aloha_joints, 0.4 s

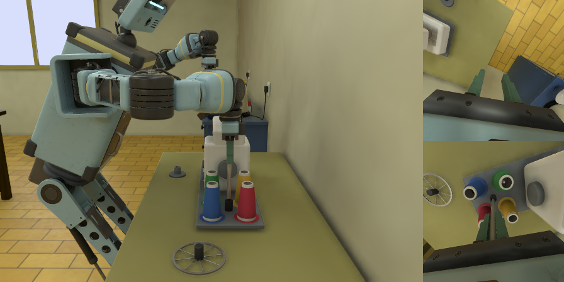R joints 117 55 -94 114 -91 87 -118, 460 -261 189, 2 0 -100, 5 100 0, 11. L joints 128 76 -78 115 -76 111 -126, 393 402 347, 0 0 -100, -22 98 0, 38. Torso joints 415. Base. Camera 396 -1240 517, 1 96 -27, 100 -1 0
[2.243, 1.331, -1.353, 2.008, -1.325, 1.941, -2.193, 0.34, 2.050, 0.965, -1.644, 1.996, -1.589, 1.512, -2.063, 0.10, 0.415, 0.000, 0.000, 0.000]

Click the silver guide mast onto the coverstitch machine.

[2.248, 1.328, -1.350, 2.006, -1.322, 1.945, -2.191, 0.34, 2.042, 0.970, -1.647, 2.002, -1.588, 1.510, -2.064, 0.00, 0.414, 0.000, 0.000, 0.000]
